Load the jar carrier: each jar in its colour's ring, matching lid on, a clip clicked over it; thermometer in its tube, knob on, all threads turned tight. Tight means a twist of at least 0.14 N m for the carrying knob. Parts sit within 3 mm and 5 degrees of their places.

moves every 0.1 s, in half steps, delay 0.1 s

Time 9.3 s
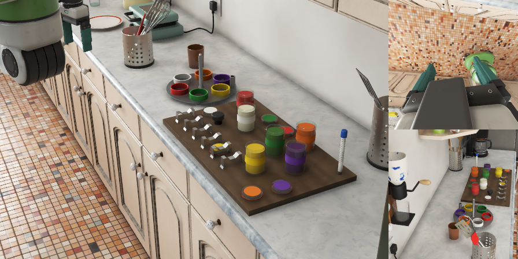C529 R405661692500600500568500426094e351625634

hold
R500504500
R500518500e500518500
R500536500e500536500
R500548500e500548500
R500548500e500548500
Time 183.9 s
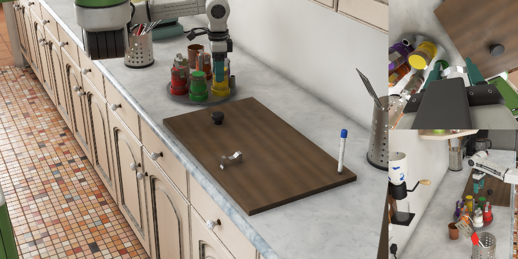C529 R516697709500600500509500400059e434646714

R511488579500464500500e512482503
R509496573501468498500
R508504557501478498500
R505508531500488500500
R501508512
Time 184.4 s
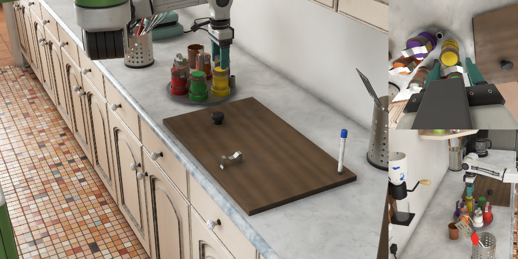C529 R519695728500600500537500407059e437643715

hold
hold
R500500500
hold
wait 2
R501512498503500499500
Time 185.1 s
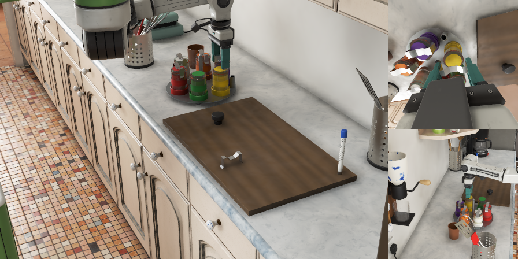C529 R519697730499600499539500408059e438643715

R501528498
R500534500
R500532500
R500530500
R500526500
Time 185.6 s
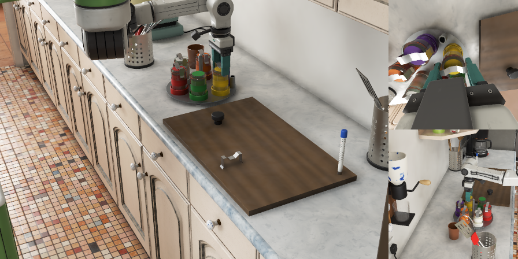C529 R519704730500600501539501408059e438647714

R500526500
R500532500
R500534500
R498532499
R498518499
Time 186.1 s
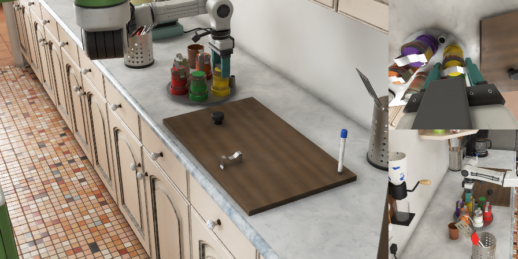C529 R519705730500600501539500408059e438648714

R498504499e499494502
R500496500
R500492500
hold
hold
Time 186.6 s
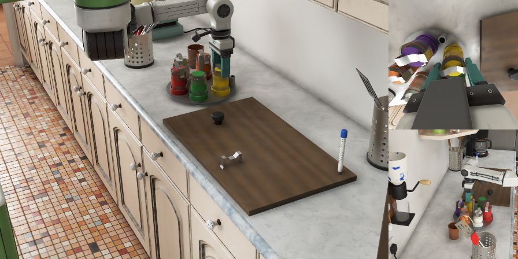C529 R519705730500600501539501408059e438647714

hold
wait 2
R498500499
R498504499
hold
hold
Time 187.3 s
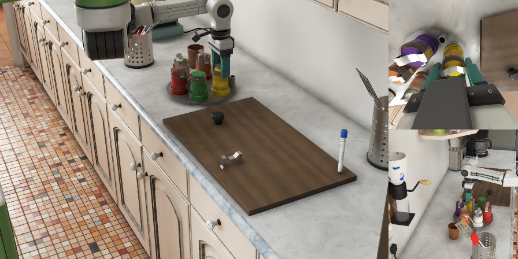C529 R519705730500600501539501408059e438647714

R500500500500500500516
hold
hold
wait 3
R500496500
R501474498500502500500
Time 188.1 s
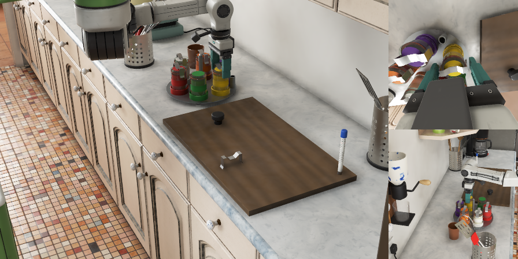C529 R519705730500600501539501408075e438647714

R500448496500506500500
R498422486500514500500
R499410470500524500500e498476504
R500426440500532500500
R502458414500534500500
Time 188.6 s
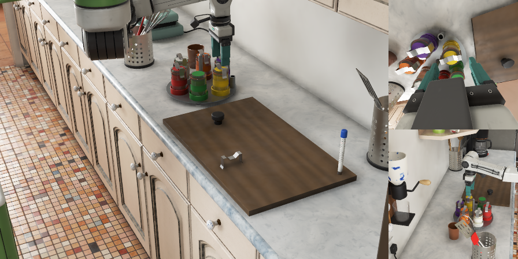C529 R519690727500600501529501404075e437642715

R503490399499536502500e502494501
R503512394499536502500e509500500
R501524394499536502500e512510499
R501524394498536499500e517518497
R502522396498536499500e524520496
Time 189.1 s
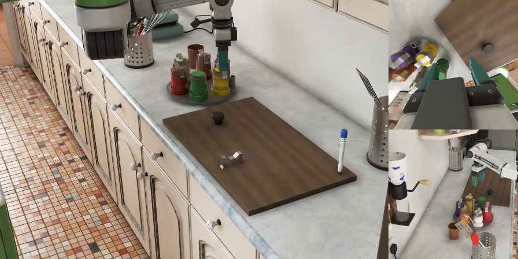C529 R519687701500600501497501400075e439642715

R501522398500536500500e531522495
R500522400499538502500e540516495
R501524398497538501500e546516493
R503522399498536499500e551516492
R502522401500536500500
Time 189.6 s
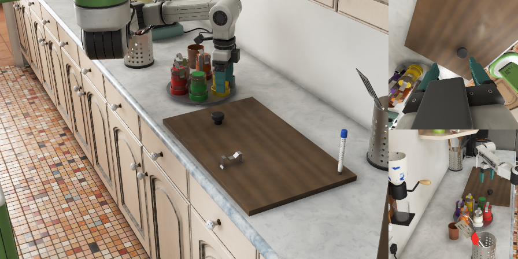C529 R519694674500600501463500407075e448646714

R502522401500536500500
R501522398498536499500
R500522395497536501500
R502522396499536502500e586512471
R501524394500536500500
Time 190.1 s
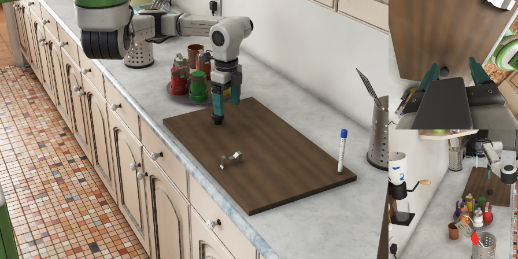C529 R519700647500600500434500424075e466651709

R501522394500536500500
R501524394500534500500
R502524396498532499500
R501524411498528499500
R500524431500520500500
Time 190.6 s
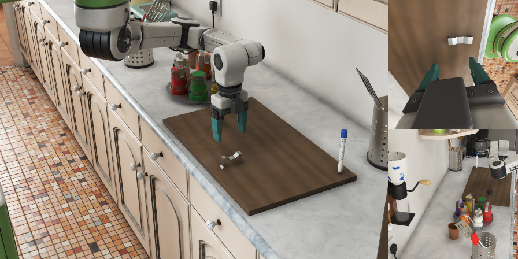C529 R519706619500600500414500449075e490656695

R501520458500512500500
R501512480
R500506496
hold
R500500500
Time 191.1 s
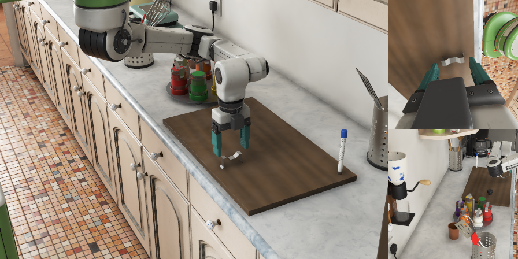C529 R519711609500600500409500458075e498659688

hold
hold
R500516500e497502501
R502532501e493510501
R501540503e491516500
R500538500
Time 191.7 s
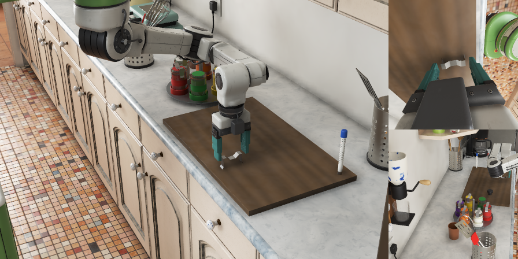C529 R520715609500600500409500458075e497660688

R500528500
R500514500
R500506500
hold
hold
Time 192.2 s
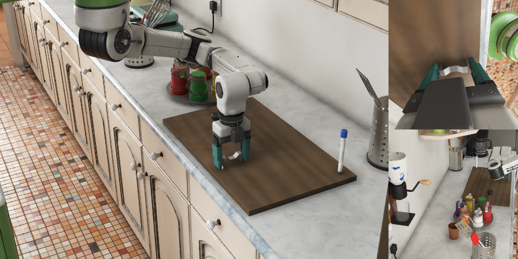C529 R520721609500600500409500458075e496663688

hold
R500498500500500500460
R500498500500500500460
R500498500500500500460
R500500500500500500460
R500500500500500500460
R500500500500500500490
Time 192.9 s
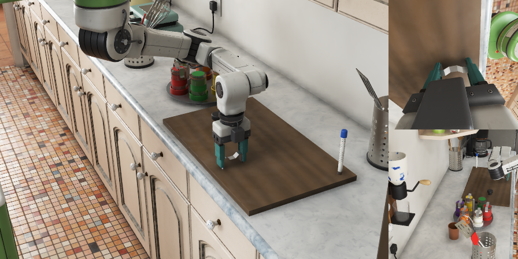C529 R520721609500600500409500458060e496663688

R498490508500498500490
R495472520500496500490
R491460547500488500500
R485460577500474500500
R481466598500464500500
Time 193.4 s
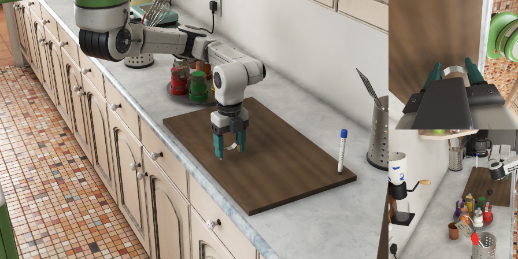C529 R518715616500600500412500452059e492661692

R480472599500462500500e403476562
R479478597500462500500
R482480596502462501500
R481480593502462501500
R483482590500462500500
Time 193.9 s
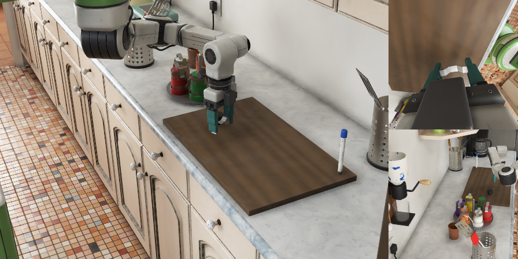C529 R514708642500600500434500425059e467656707

R483482590500462500500
R483482590500462500500
R484482588502462501500e424478514
R482482587502462501500
R482482587500462500500
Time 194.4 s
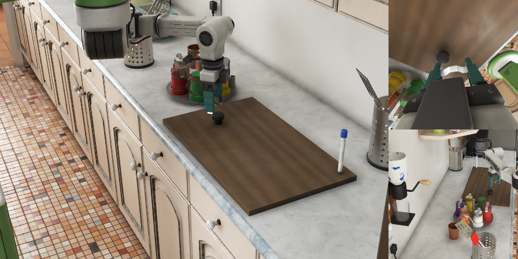C529 R509703666500600500465500406059e444652713

R484482588500462500500
R484482588500462500500
R483482590500462500500
R482482591502462501500e456480499
R481482593502462501500
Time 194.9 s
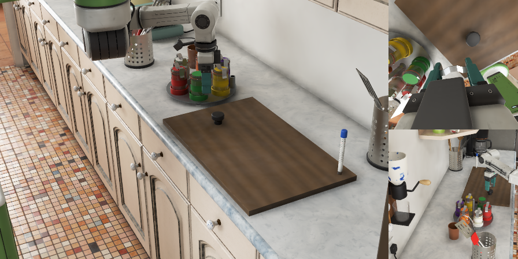C529 R505699690500600500499500400059e427649713

R482482596500462500500
R479484601500462500500
R482490596500466500500
R484498583502472501500e485488499
R489504559503480499500
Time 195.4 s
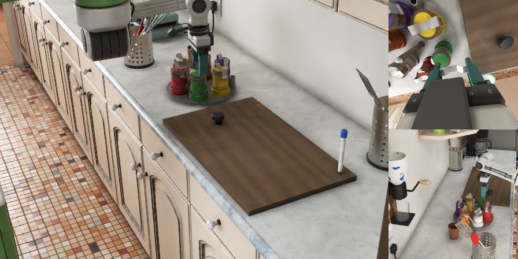C529 R500695715500600499532499405059e419646712

R493508532503490499500
R497508514500496500500
hold
R501502498
hold
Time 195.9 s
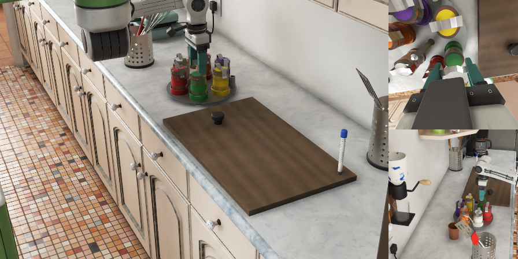C529 R499697722500600500539500408059e417645712

hold
hold
R501514498
R501528498500502500500
R501534498
R500532500
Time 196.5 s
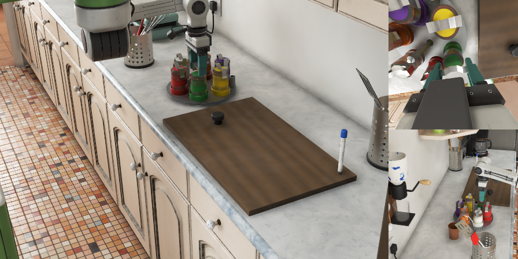C529 R499700722500600500539500408059e417647712

R499530497
R498526499
R498526499
R498534499500500500500
R499536497
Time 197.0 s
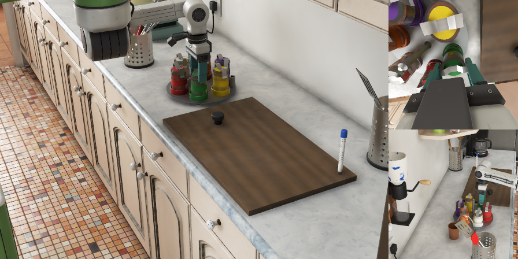C529 R499705722500600500538500408059e417650711

R499534497
R498520499e498502499
R498506499
R498500499
R499496497
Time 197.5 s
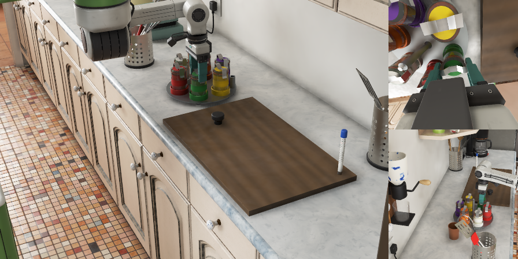C529 R499705722500600501538501408059e417650711

R501494498
hold
hold
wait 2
R498500499
R498504499
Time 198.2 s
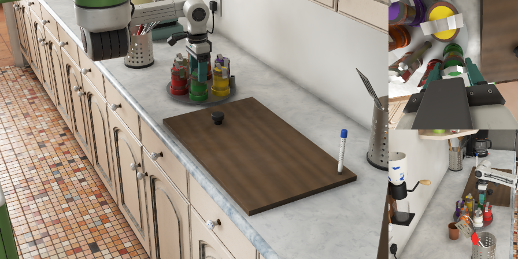C529 R499704722500600501538501408059e417649711

hold
R501502498
hold
hold
R500502500498500499513
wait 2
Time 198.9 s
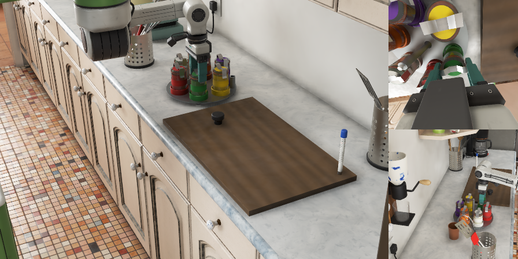C529 R499705722500600501538501408059e417650711

hold
hold
hold
R501488498
R501462498
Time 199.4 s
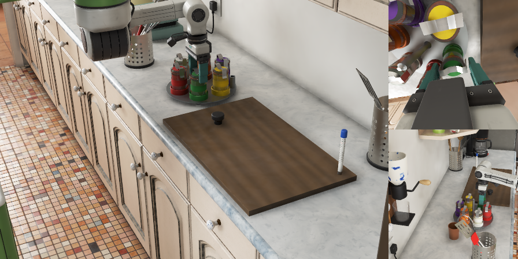C529 R499705722500600500538500408072e417650711

R503434495
R505412485
R514404467
R524412447e535478510
R533436427
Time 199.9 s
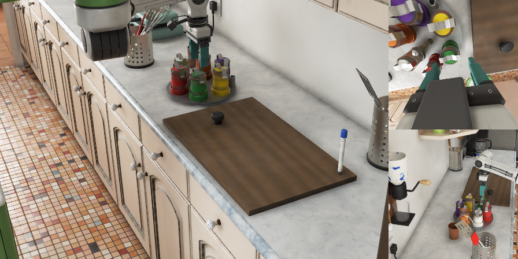C529 R501687718501600500538500408072e419642713

R539464412499500502500
R543486403
R548498401
R552502403e576502504
R556504405e584494501
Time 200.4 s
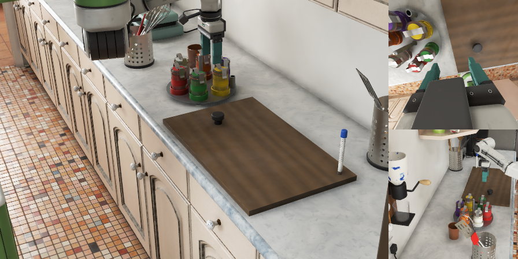C529 R511678695500600500538501408072e434641715

R560504409
R564504411
R567502413
R569504414e603484477
R570504416e597470474
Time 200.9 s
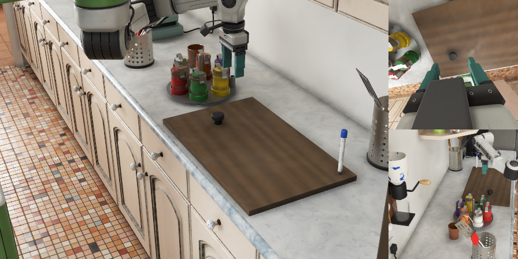C529 R527679670499600500538501408072e460641713

R570502416e592450471
R572502417e594450462
R572502417
R572504417498500499500e590488448
R570504416
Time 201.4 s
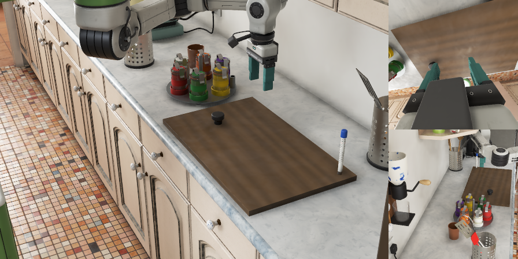C529 R546680648499600501539501408072e486631703

R570502416
R572502417
R572504417e574496427
R572502417e569490422
R572502417
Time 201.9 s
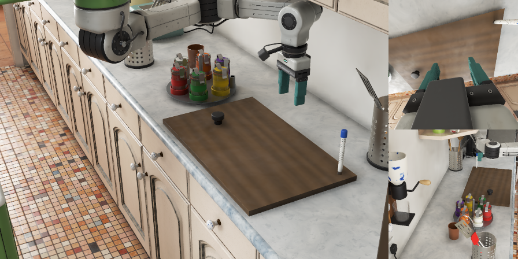C529 R565681625499600500539500408072e508630685

R572506417
R570504416
R569506418
R565508427e541494407
R555510438
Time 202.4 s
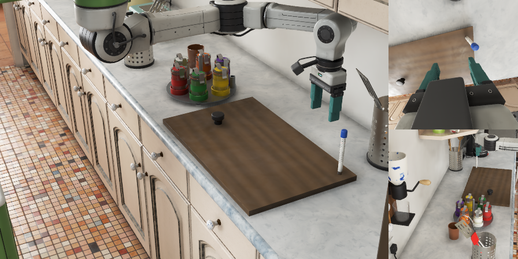C529 R584682603499600500539500408072e524630659

R539508457
R521510475
R511508492
hold
hold
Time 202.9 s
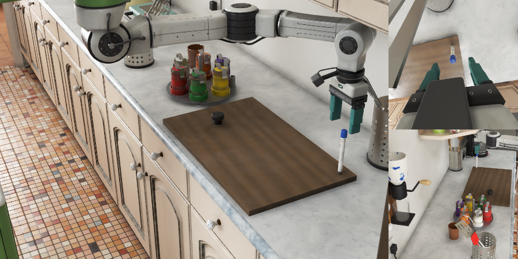C529 R593685592500600500539500408072e529630645

hold
hold
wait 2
R499514502500500500464
R501530503
R501536503
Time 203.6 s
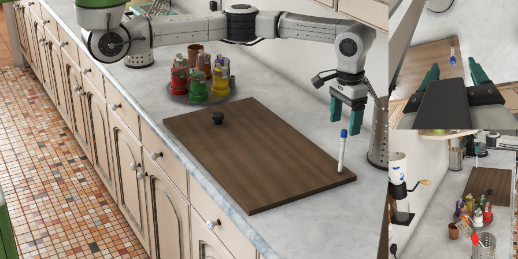C529 R593687593500600500539500408072e529631645

R500532500
R498522499
R498514499
R500506500
hold
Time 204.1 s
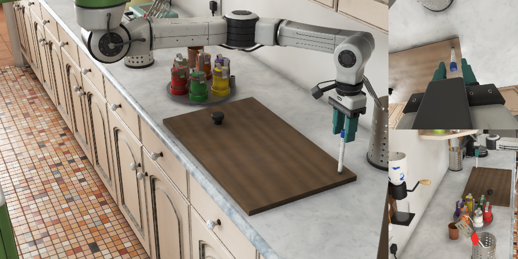C529 R593694593500600500539500408036e529635645

hold
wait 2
Re497512501
Re499522497
Re496528498
hold
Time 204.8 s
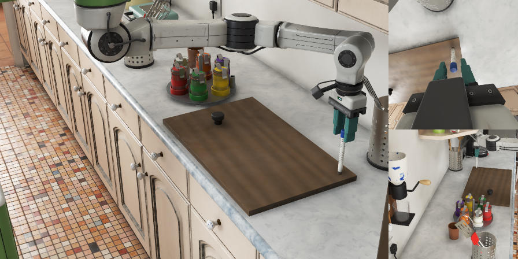C529 R593694593500600500539500408036e529637645

hold
hold
R500498500500500500476
hold
hold
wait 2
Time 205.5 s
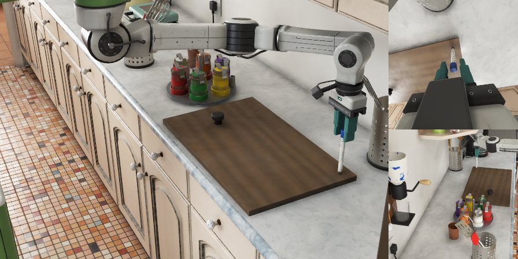C529 R593694593500600500539500408027e528639644

hold
hold
hold
R499494502500500500496
R497478501
R492464507
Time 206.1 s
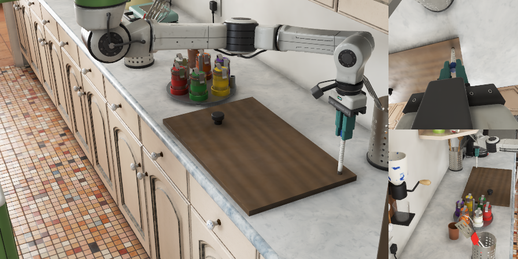C529 R593693593500600500539500408016e528639645

R477458529
R462462555
R448472575
R438484586
R434492590
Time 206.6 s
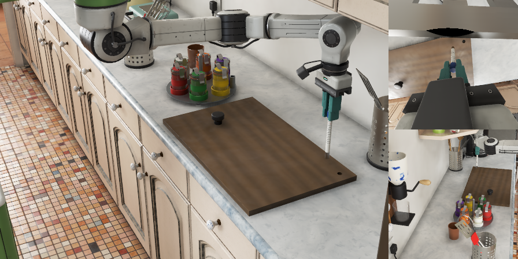C529 R584684606501600500539499408016e524637658

R435494593e444512593
R440494595e440486591
R445494598e435478586
R449494600e434490577
R453496601e430500570
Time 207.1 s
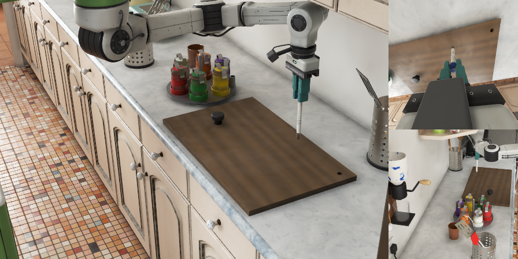C529 R568682631500600500538499408016e509637683

R456496603e429502563
R460494605e430494557
R462494604e426474555
R462494604e427474549
R462494606e425484544
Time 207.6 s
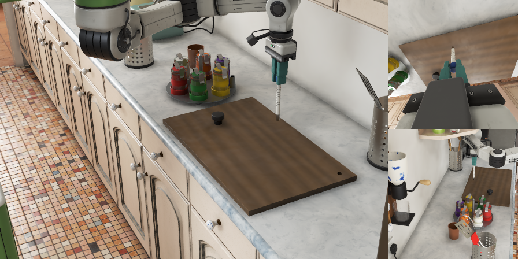C529 R558681659500600500538500408016e490635700

R462494606502500501500e429504536
R462494606e438522527
R462494604e440528522
R462494604e442520518
R462496604e446516516
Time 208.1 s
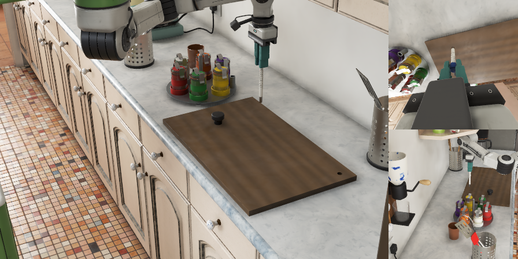C529 R548680687500600500538500408016e472637709

R462496604e448504515
R462494604e456500512
R462492604e460500509
R462496604e463506507
R462494606
